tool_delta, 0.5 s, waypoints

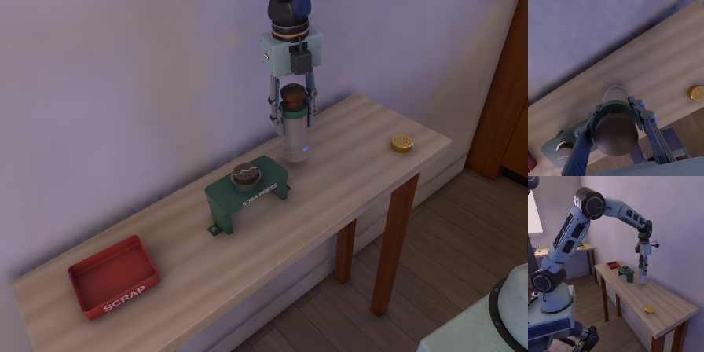R 23 482 694, 0 100 0, 93 0 38, 52. Base. Camera 597, -5 67 74, 100 8 0

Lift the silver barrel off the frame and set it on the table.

R500502532500500503491 B500500500
